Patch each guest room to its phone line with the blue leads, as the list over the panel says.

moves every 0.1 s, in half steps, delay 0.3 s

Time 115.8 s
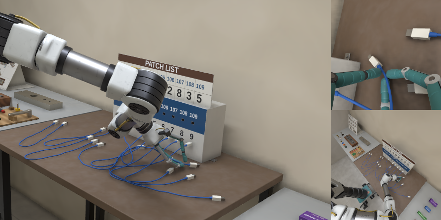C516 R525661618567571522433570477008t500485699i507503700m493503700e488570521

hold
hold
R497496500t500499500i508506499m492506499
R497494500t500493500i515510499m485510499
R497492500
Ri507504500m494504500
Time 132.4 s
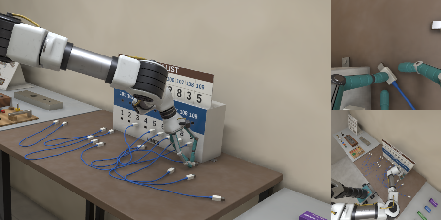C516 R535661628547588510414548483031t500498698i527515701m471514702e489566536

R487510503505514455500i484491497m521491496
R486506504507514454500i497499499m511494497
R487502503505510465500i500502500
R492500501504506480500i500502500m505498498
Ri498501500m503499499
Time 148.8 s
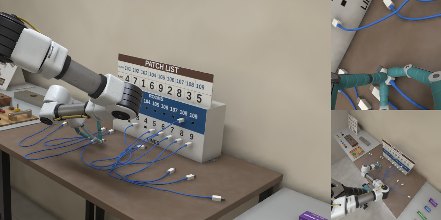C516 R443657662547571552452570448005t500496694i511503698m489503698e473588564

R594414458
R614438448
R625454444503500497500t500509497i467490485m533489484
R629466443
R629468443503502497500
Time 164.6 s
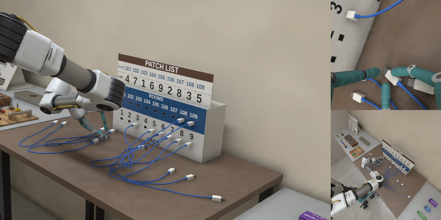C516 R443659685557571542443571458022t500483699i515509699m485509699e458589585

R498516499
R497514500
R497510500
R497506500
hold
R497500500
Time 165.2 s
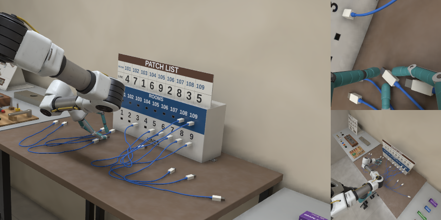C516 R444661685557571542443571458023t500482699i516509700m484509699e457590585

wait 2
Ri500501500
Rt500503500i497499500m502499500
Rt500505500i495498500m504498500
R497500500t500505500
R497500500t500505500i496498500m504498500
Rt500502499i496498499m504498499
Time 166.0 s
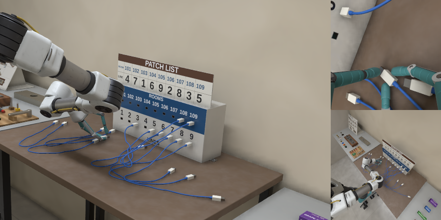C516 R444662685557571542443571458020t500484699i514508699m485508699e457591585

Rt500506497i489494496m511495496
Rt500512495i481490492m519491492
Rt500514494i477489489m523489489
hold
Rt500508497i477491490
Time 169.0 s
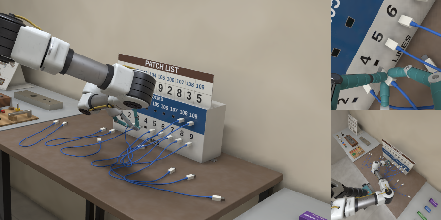C516 R480647676552565555456576452006t500496696i511504699m489505699e481577557

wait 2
R502496507500502500500
R508496512500504500500t500504499
R512496517m526494490
R511498514
R511496514500502500500
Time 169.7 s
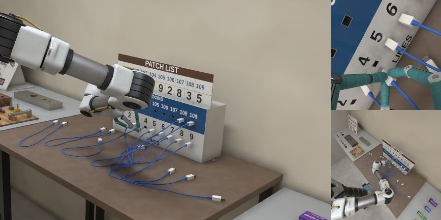C516 R480648677552565556456576452006t500496696i511504699m489505699e480578557

R511496514i474495489m526494489
R511496514
R511496514501500498500t500504499
R510496510
R508496509t500502499
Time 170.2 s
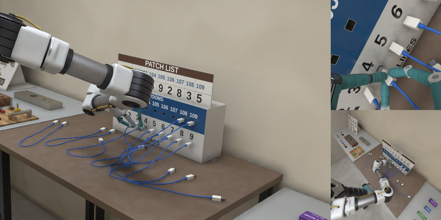C516 R483648680553565555455576453006t500496696i511504699m489505699e480578559

hold
hold
Rt500501500i473493489
hold
hold
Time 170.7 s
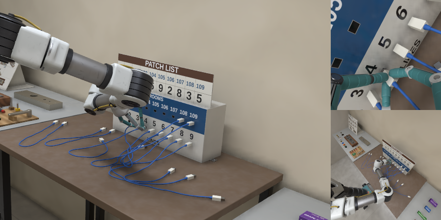C516 R485647681553565555455576453006t500498695i511506699m489507699e479578560

R508498506t500509496i462486480m538486480
R510498510t500511495i459484478m541484478
R513496513i458484478
R516496515i460486480m539485480
R517496517t500509497
R519496518t500508497m539485480
Rt500514493i465478481m534479481
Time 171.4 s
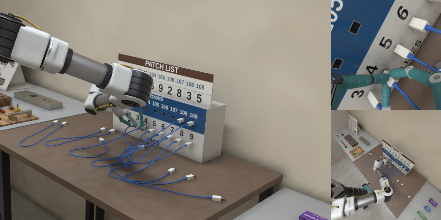C516 R485647682553565555455576453004t500500694i511506698m489507698e479578560

R512498510
R500500500t500512494i465480481
R488504490500500500500t500509496i465489483m536483482
R486504489i466486482m534486483
hold
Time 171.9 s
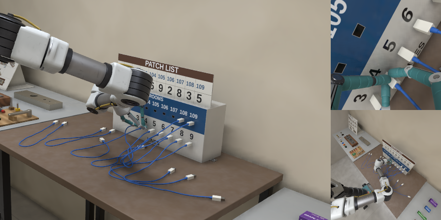C516 R487647683553565555455576453005t500505692i510500697m489505698e479577561

Ri467488483m533488483
R489502494i468490484m532490484
Rt500509497m531490485
Rt500500501i480497491m519497491
R495506496t500496502i487498494m515497494
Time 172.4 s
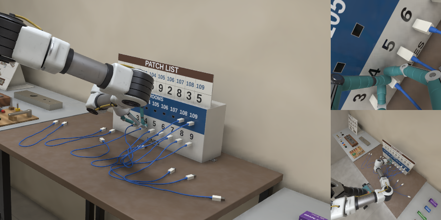C516 R486647683553565555455576453004t500504692i510497697m490497697e479577561

R494508495t500486506i504510504m503504500
R492506491t500475509i517518508m490512504
R492506491t500472509i522521509m486514504
R492504491t500475508m489512503
R492500494i506510503m494508502
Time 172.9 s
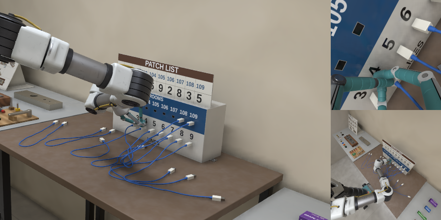C516 R485647682553565555455576454007t500508690i498486690m496495695e479577560

R492498494i500505501m498503501
Rm500502500
hold
hold
R488484493t500498500i501501500m499501500
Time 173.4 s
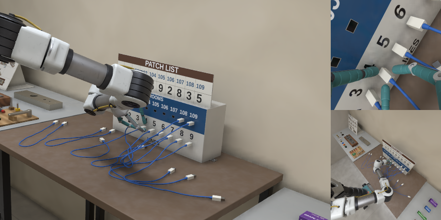C516 R484648681553565555455576453028t500480700i519509700m482510700e479578560

R479470485
R460450486497494500500m499500500
R445442494496488502500
R425456526496484502500
R411480556496482502500
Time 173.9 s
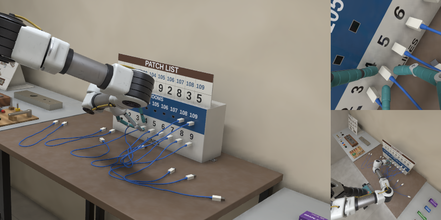C516 R482645679552565555455576453031t500478700i519511700m481511699e480578559

R398504582496480502500e464500579
R397518592496480502500
R400536589495480503500
R409552581496480505500
R428566563497480503500
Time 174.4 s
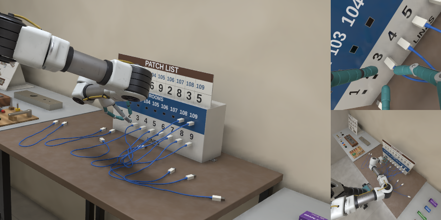C516 R466640688545567559460574446031t500478700i519511700m481511699e478575566

R449570544497482503500
R469562526497484503500
R481546513499486502500
R489528507
hold
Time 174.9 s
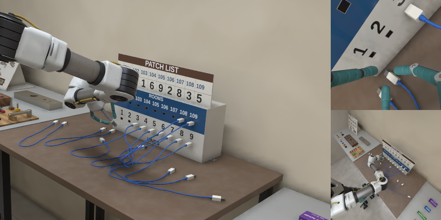C516 R450652702535570562466571439031t500478700i519511700m481511699e468579579

hold
hold
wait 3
R498498499
hold
hold
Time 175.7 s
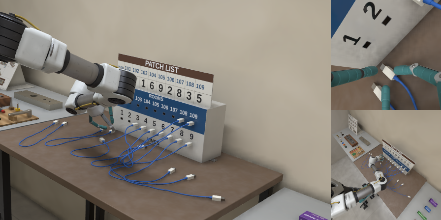C516 R449657703532570564468571437031t500478700i519511700m481511699e467582580

R504504508499498502500
R507512516497494500500
R510518519
R504518514
R502516507500498500500
R499512502
R497508500
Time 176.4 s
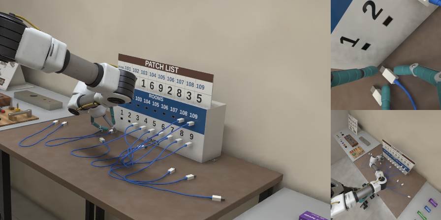C516 R450660705530571563470570436031t500478700i519511700m481511699e466582581

hold
hold
hold
R497502500t500503500i497500500m502500501
Rt500509500i492497500m507497501
R497504500t500504500i497500500m502500500
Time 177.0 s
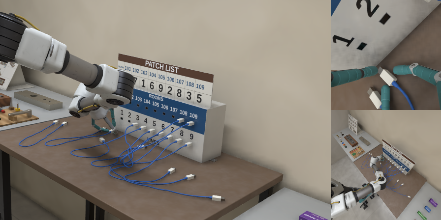C516 R450662706530571564470570436030t500478700i519510700m482510699e465583581

R497502500t500508498i490495497m509495497
Rt500516494i480489492m520489492
Rt500524490i470483486m530484486
Rt500519492i470485485m531486485
Rt500514494i469486485
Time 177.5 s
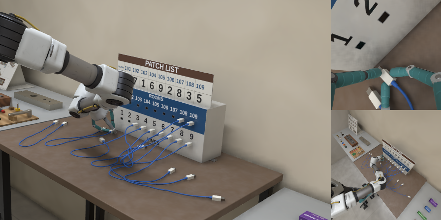C516 R450663706530571564470570435014t500488698i512506698m487506698e465583581

Rt500512496m531487485
R494492498i468487485
R491482492501502498500
R484466485501508498500i468488485m532488485
R478446477504514498500
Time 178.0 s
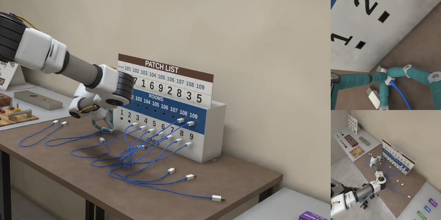C516 R450662706530571564470570436005t500496695i511502698m489503698e465583581

R478428464505520497500
R488414449505522497500
R510420436505524497500t500511496i467488485m533488485
R542438429505526497500
R564468444504526495500i466489484m533489484e530490463
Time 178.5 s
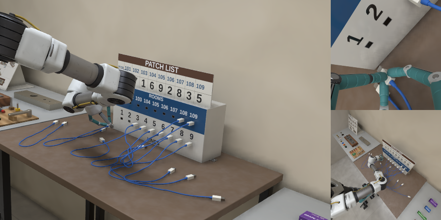C516 R447654702535569563466572439005t500496695i511503698m489503698e466582580

R567500475504524495500e512500482
R554518503504520495500
R535524518503516497500
R517516517503510497500
R507506511t500510497m534490484
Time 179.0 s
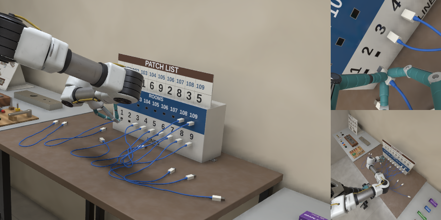C516 R458645691547566558458575448005t500496695i510503698m489503698e472579574

Ri465490483
hold
hold
R502498504503500497500t500509497i466490484m534490484
R504500508503500493500
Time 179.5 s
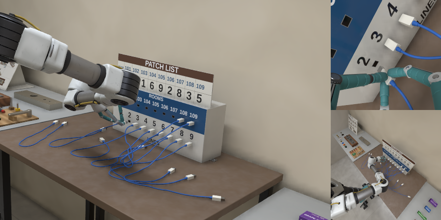C516 R462648693551565556456576452005t500497695i510504698m489504698e469581576

R507500511505500491500
R508498512
R510498513t500508497m535491484
R511496514501500498500
R513496516
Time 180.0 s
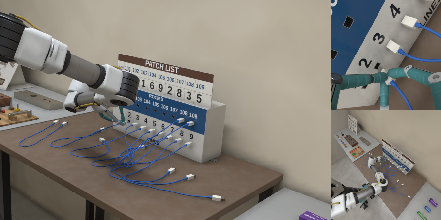C516 R463648695554562557459578453005t500497696i510504698m489504698e469582576

R511496514501500498500t500507498i465491484m534491484
R516496515t500506498
R519496518
R519494518501502498500i465490483m535490484
R519494515t500504499
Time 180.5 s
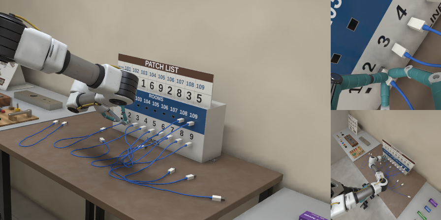C516 R466648697554561558460579454005t500497696i510505698m489505698e468582577

R517496514t500503499
R511498509
R501498498t500502499
R492502494500500500500t500502500m535489483
R491502492t500502500i464489483
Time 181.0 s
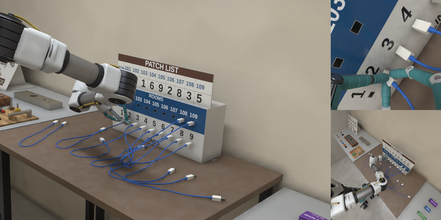C516 R467647699554561558460579454005t500499695i510507698m489507698e468582578

hold
Ri463490482m536490483
hold
Rt500503499
Rm537491483
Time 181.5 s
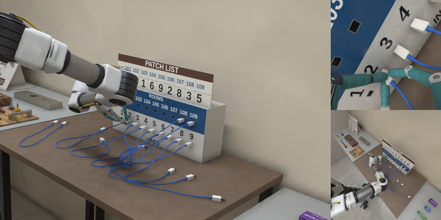C516 R467648698554561558460579454005t500497696i510505698m489505698e468582578

R491492492t500502500i481495493m519495493
R486482486t500501500i500501500m500501500
R480462474499502502500t500499500i501501500m499501500
R476442457499506502500i501501500m499501500
R483422442497512503500t500497500i501501500m500501500
R497414431496516505500t500489501i506504500m494504500
R512406422496520505500t500486502i507505500m494505500
R521406417496520505500t500488503i505504501m496504501e539458462
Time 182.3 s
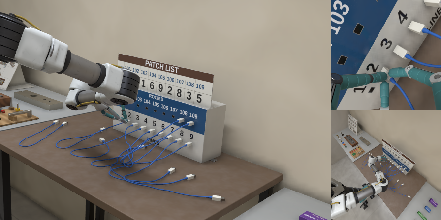C516 R464643695554561557459579454008t500496696i512505698m487505699e470581576

R529418410496522505500t500494502e539462455
R534442404496522505500t500497501
R537480404496522505500
R533526411496522505500
R527568429496522505500
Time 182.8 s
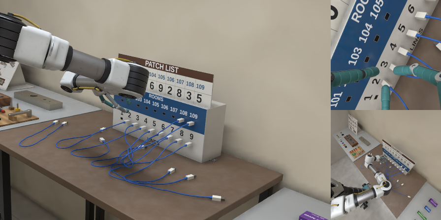C516 R467626679559565549451576458029t500480699i519511699m481510700e477574569

R518598453496522505500
R508608471496520505500
R503602484496518505500
R500582490497516503500
R501560493497514503500
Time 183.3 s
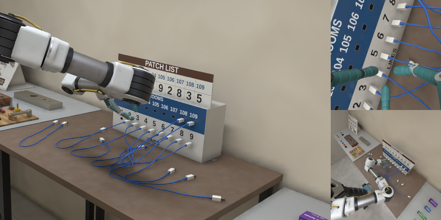C516 R474632661563568538442573465030t500479700i519511700m482511700e480577559

R499538494499510502500
R497518497499506502500
hold
hold
hold
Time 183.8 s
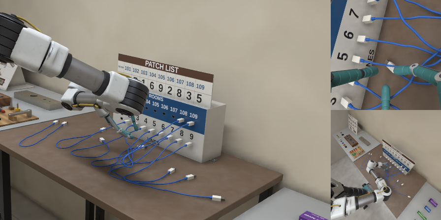C516 R475648658565570530436571470030t500479700i519511700m482511700e476585561

R501500506t500503500i497499500m503498500
R503502513t500509500i493496500m508496500
R504508524t500508500m506497500
R506512533t500507498i491495497m509495497
R505514535502500501500t500502500i499499500m502499500
R508514532t500503501i497498501m503498501
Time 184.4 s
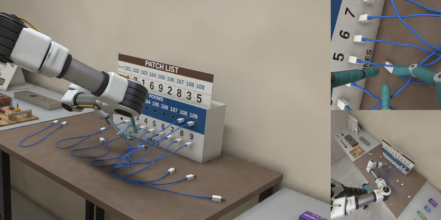C516 R476650659565571529436571471023t500483700i516509700m485509700e475586561

R511516522t500502501m501499501
R514522514t500505498i493496497m507496497
R522534508t500501500i499499500m500499500
R530540501e501504493
R530532488m497501502
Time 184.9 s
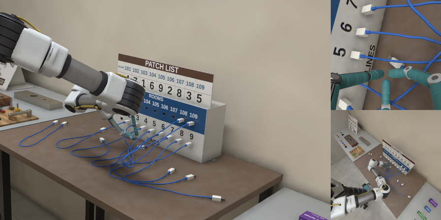C516 R477653665564571529435570471007t500490700i509505700m492505700e473586565

R526516477
R516504477m499502501
R508498484m500502500
R502496491
R498494496
